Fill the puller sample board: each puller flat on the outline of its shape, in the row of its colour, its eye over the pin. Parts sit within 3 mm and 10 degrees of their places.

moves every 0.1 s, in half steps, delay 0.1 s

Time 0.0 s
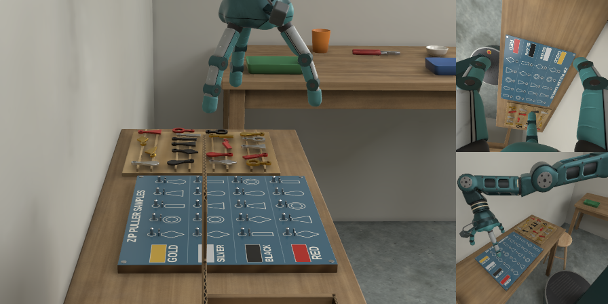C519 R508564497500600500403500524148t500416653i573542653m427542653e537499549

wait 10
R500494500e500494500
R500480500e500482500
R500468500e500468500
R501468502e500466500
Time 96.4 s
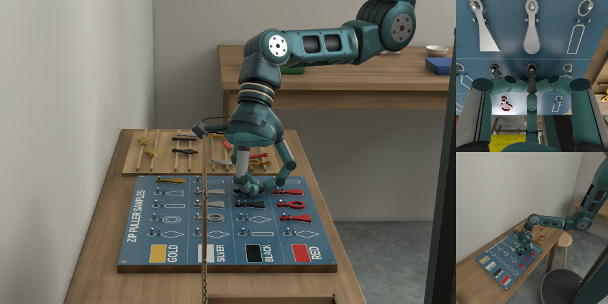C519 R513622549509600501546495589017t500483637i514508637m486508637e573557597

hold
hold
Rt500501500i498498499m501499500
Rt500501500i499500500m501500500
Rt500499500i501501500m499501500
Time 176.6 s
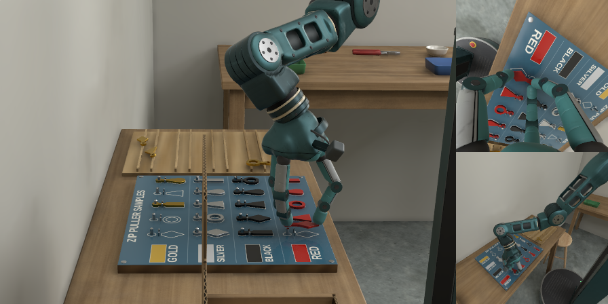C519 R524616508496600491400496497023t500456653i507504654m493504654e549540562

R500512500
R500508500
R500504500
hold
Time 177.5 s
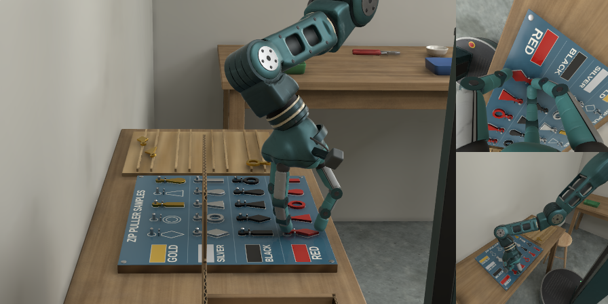C519 R524618508496599491400496497028t500449653i507504654m493504653e548540561

Rt500502500
hold
hold
Rt500501500
Rt500501500
hold
Rm499500500
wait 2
R500492500
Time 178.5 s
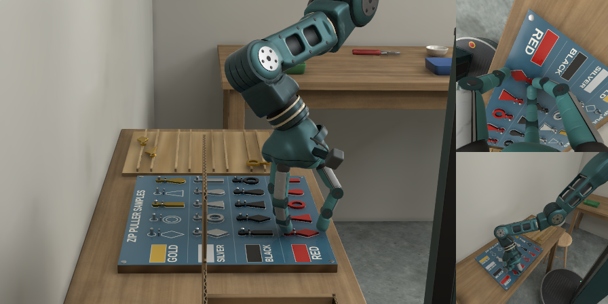C519 R524618508496599491400496497029t500450653i508505654m492505654e548540561

R499484503501498502500
R494472511493492510500
R488462523487486519500
R482462538482478530500
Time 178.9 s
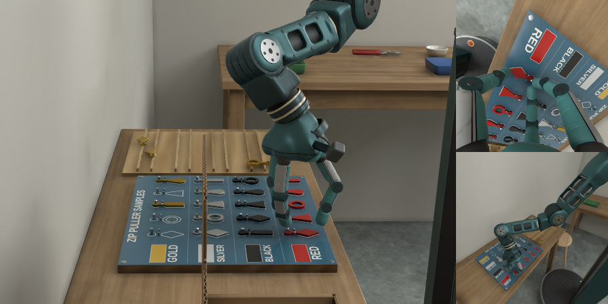C519 R523613509492599487401491493029t500450653i508505654m492505654e553545567

R477468552480470539500
R472476567483460545500
R472480576489454549500
R472486586500450546500
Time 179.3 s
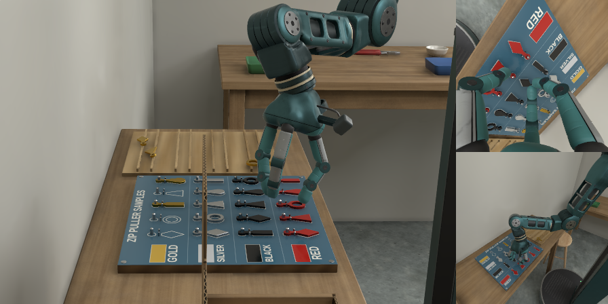C519 R517606521469590469412461473029t500450653i508505654m492505654e565554584

R474492599512446543500
R476498609522444536500
R481502615532444528500
R484504623538444516500
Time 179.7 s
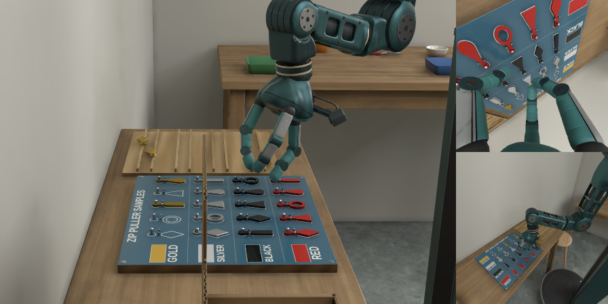C519 R511604543459583462445444438029t500450653i508505654m492505654e576557597

R487508630542448506500
R490514631543452494500
R492520626543458483500
R493524608540466476500
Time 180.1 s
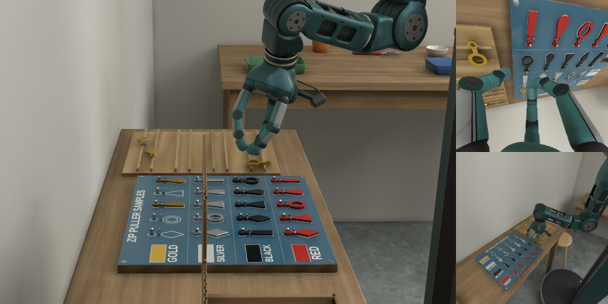C519 R510607571471592474476467409029t500450653i508505654m492505654e579557601

R496526585534476472500
R497526554526486475500
R499522527517496484500
R500514509509500492500
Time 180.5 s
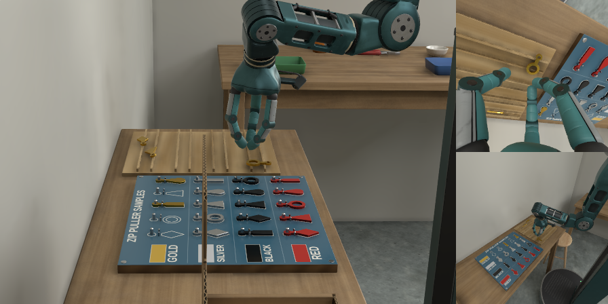C519 R510612587491599492487491401029t500450653i508505654m492505654e573557598

hold
R500500500
hold
Rt500511500i508505500m503498498
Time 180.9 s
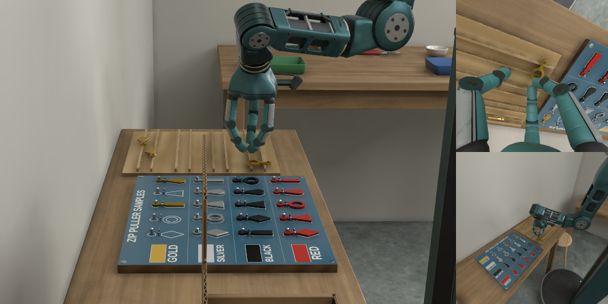C519 R510613588494600494487493401029t500450653i508505654m492505654e573557598

Rt500516503
Rt500512504i508505499m502499498
Rt500514503i508505499
Rt500518499i508505498
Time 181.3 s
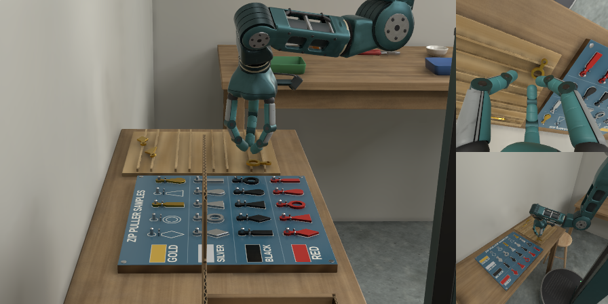C519 R510613588493600494487493401024t500465656i516509653m494503652e573557598

Rt500521497i510506499
Rt500520495i511507500
Ri509505501
hold
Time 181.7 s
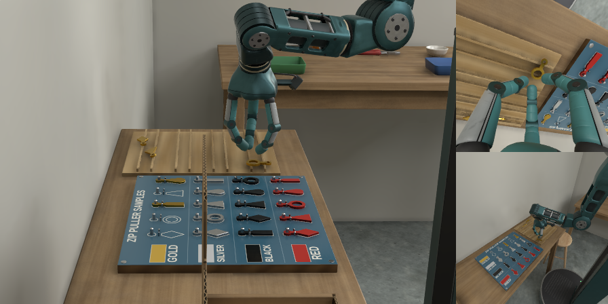C519 R510613588493600494487493401016t500490653i528516652m494503651e573557598

Ri503502500
hold
hold
R501506502
R501514502
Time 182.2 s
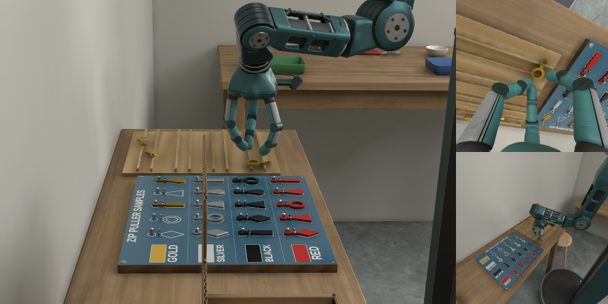C519 R510614588493600494487493401019t500491652i532518652m494504652e573557598

R501520502500502500500
R500520500
R500514500
R500510500
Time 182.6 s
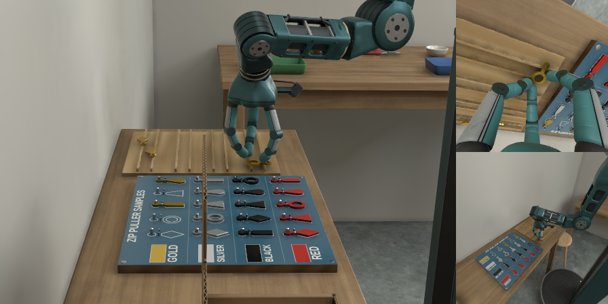C519 R510618588493600494486493401019t500491652i532518652m494504652e573557598

hold
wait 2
Rt500504500i496498500m503499501
hold
R501500497i496498500
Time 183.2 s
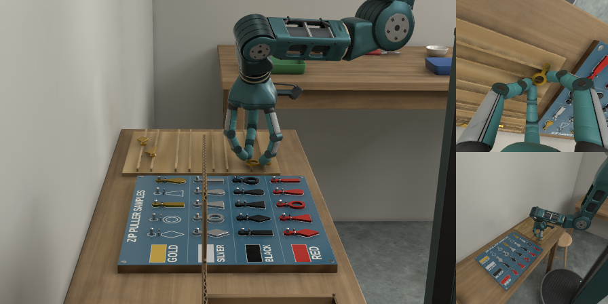C519 R510618588493600494486493401017t500491653i530518652m494504653e573557598

Rt500504499i496498500
R502500499i496498500
Ri496498500
Ri496498500
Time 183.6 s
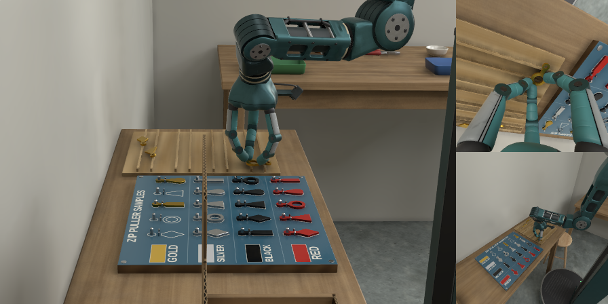C519 R510618588493600494486493401013t500492654i526515652m494503654e573557598

Ri496498500
Ri496498500
Ri499500500
Rt500508496i495497498m507496496
R500500500t500511494i491495496m512493493
R500494500t500512493i489493495m514492491
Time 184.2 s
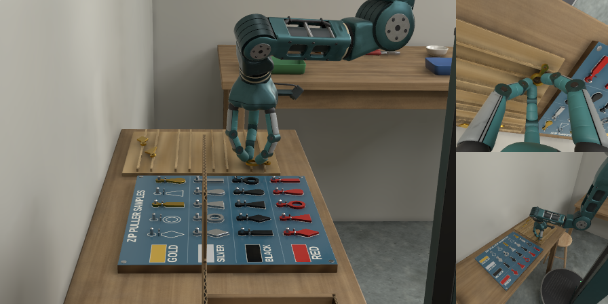C519 R510618588493600494486493401010t500493653i523513653m494504654e573557598

R500488500t500509496i492496497m511494494
R500486500
R500486500
R500488500
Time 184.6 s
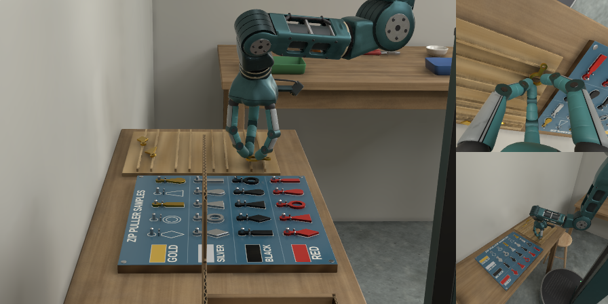C519 R510616588493600494486493401010t500493654i522513652m494503654e573557598

R500490500t500509495
hold
hold
hold
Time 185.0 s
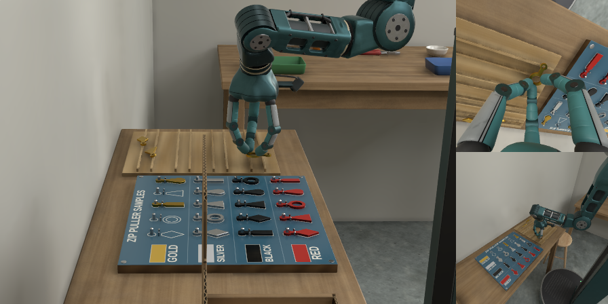C519 R510614588493600494486493401010t500493654i522513652m494503654e573557598

R491486495493508510500
R480472489485516520500
R475468483476528526500
R472472475471540528500
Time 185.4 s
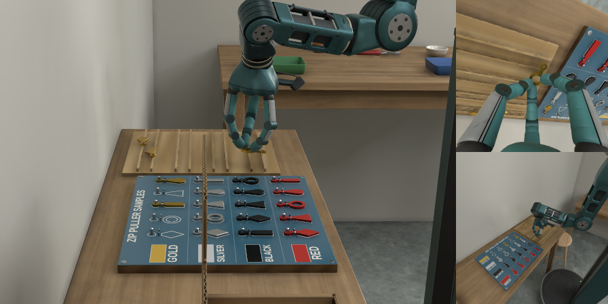C519 R506610585480597486476481405010t500493654i522513652m494503654e575557599

R468476466467550525500
R466482458462558519500
R466486452457564512500
R467490449456568504500
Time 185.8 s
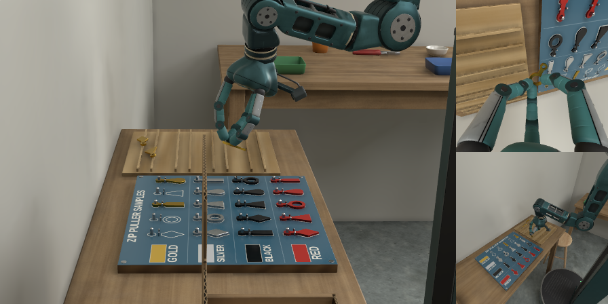C519 R499605576457587474445452431010t500493654i522513652m494503654e576557600

R469494444458570494500t500510495i492495497m512493493
R473498438460570485500t500511494i491495496m513493492
R477502432466570478500t500512494i490494495m514492491
R478504429472570471500
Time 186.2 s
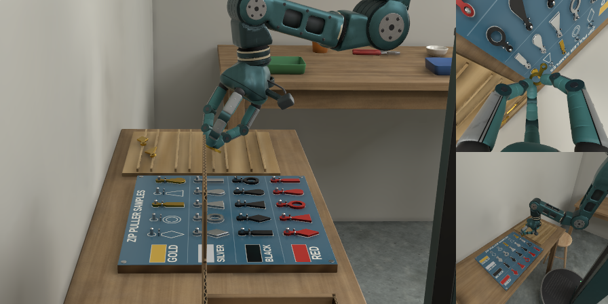C519 R493605563451583475417446484010t500493654i522513652m494503654e568556597

R479506428476570465500
R479508428478570464500
R478508429481570462500
R478508431484572463500
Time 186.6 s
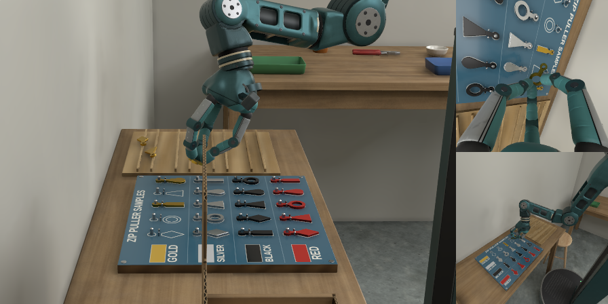C519 R488606547463592484412471537010t500493654i522513652m494503654e554552590

R479508433487574464500
R480508435488574464500
R479508437489576465500
R481510441493576468500
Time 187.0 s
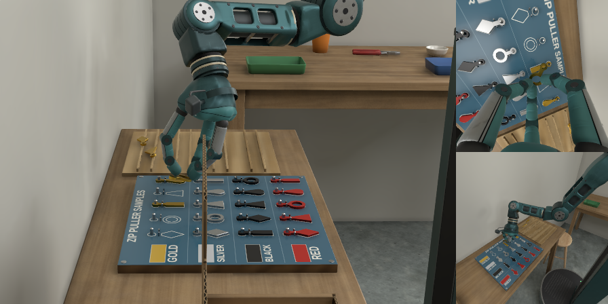C519 R484608533482598491442497581010t500493654i522513652m494503654e543546582

R483512446496574471500
R483512451500568474500
R484512459501560478500
R489512465503550481500
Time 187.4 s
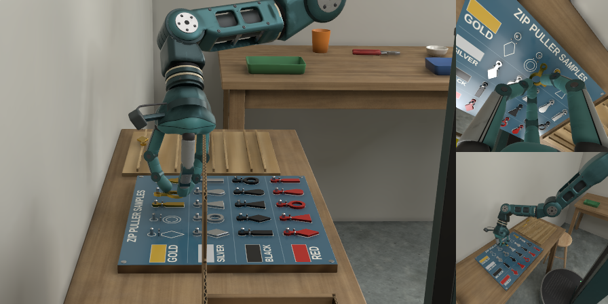C519 R481611521501600496494504600010t500493654i522513652m494503654e535539575

R492514477501534487500
R494512485499520492500
R498508495t500510494i491495496m512493492
R499502498500502500500t500509495i493496497m510494493
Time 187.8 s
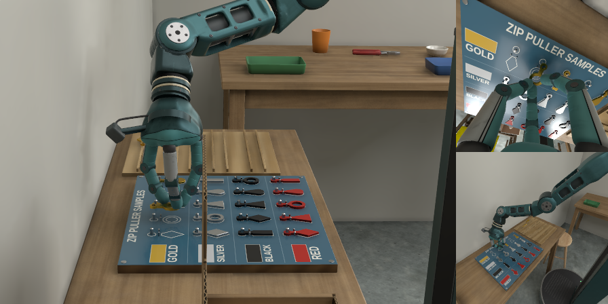C519 R480613519507600495507504600010t500493654i522513652m494503654e531534571

hold
hold
hold
R501508502
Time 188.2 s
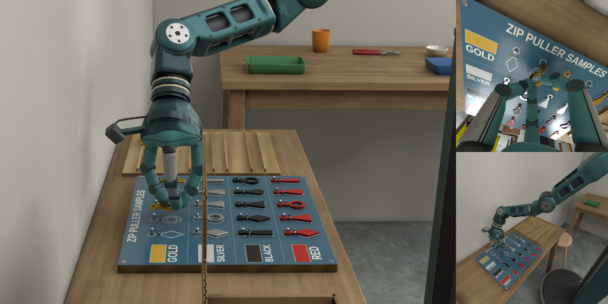C519 R480613518506600495508504600010t500493653i522513652m494504653e531534571

R501514502
R500516500
R500516500
R500512500
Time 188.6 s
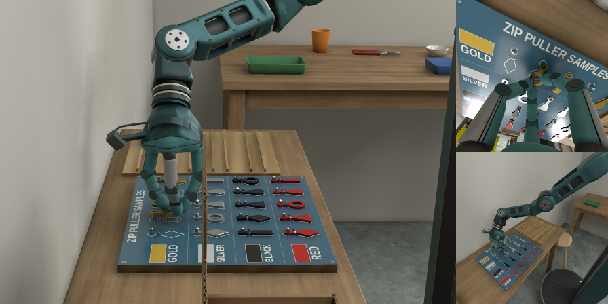C519 R480617519506600495507504600010t500493653i522513652m494504653e529532570

R500508500
hold
hold
R500500500
hold
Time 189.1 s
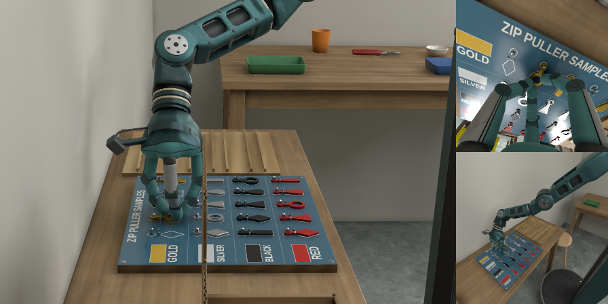C519 R480618519506600495507504600010t500493653i522513652m494504653e528531569

hold
Rt500500499i503502500m499501500
Ri502501499
Rt500501498m499500499
Ri504502500
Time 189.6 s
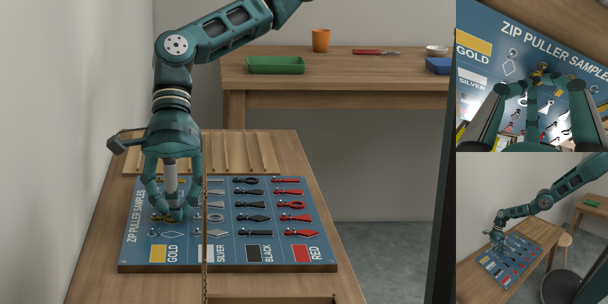C519 R480618519506600495507504600013t500492652i524514651m493504653e528531569

Ri504502501m501499499
Rm502499498
hold
Rm502499499
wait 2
R500492500
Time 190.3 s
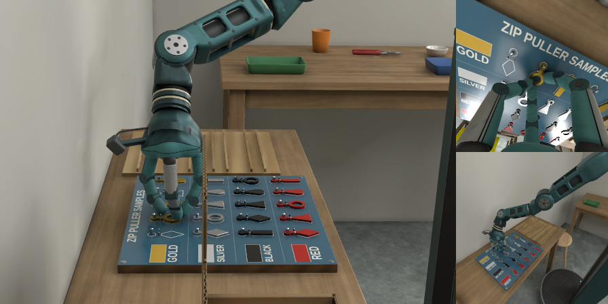C519 R480618519506600495507504600015t500492652i527516652m493504652e528531569

R499484503500498500500
R500474509501488502500
R498468521502476504500
R498474529502462505500
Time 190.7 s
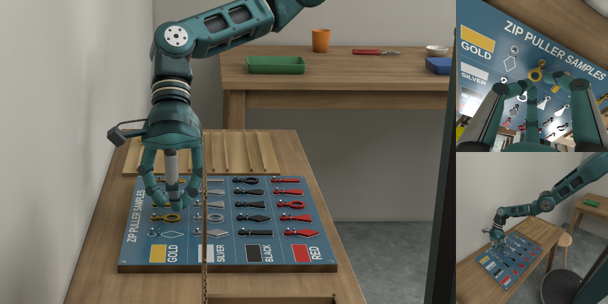C519 R480613521505600496498504600015t500492652i527516652m493504652e531534572

R496484537502450505500
R494492542502440505500
R492496547504432505500
R495498553504426505500
